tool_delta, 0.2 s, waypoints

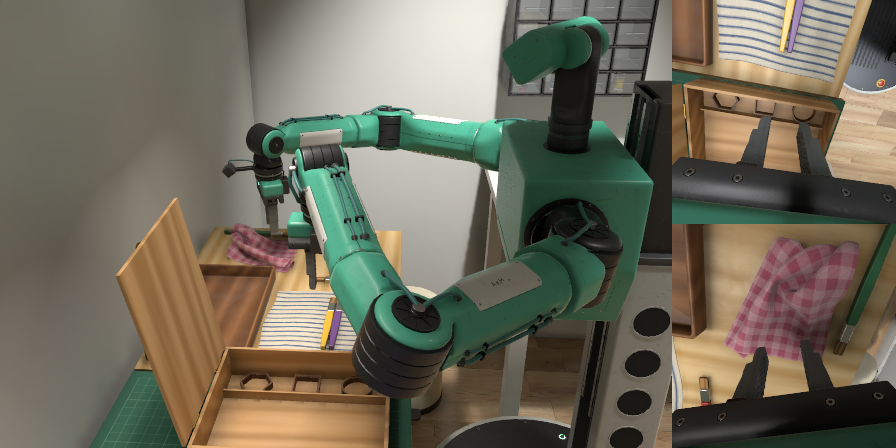R -170 709 1451, 0 100 0, -25 0 97, 36. L -32 593 984, 0 100 0, 100 0 -9, 30. Base. Camera 1575, -1 44 90, 100 2 0

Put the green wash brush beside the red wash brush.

R512561499500500526500 L500500500 B500500500
